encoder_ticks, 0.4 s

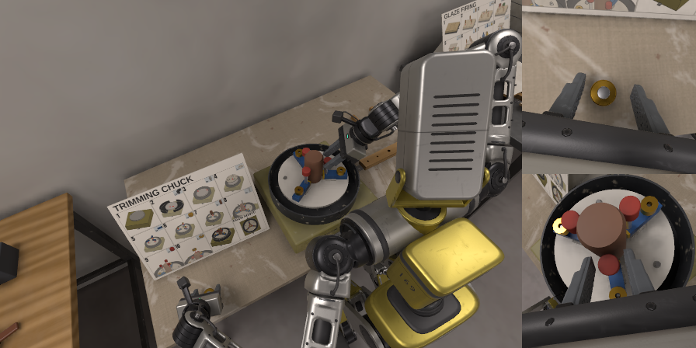R joints 139 26 -105 129 -75 42 45, 312 49 231, 29 51 -81, 87 -50 0, 38. L joints 114 147 -102 113 -81 74 -49, 183 542 43, 57 -15 -81, -26 -97 0, 58. Torso joints 240. Base. Camera -109 385 895, 57 -16 -80, -42 -90 -12
3628,2345,848,3516,1189,2527,2554,38,3344,3715,884,3335,1124,2894,1489,58,240,0,0,2048

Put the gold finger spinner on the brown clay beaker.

3630,2350,863,3505,1215,2545,2534,38,3346,3718,873,3331,1119,2886,1483,58,240,0,0,2048
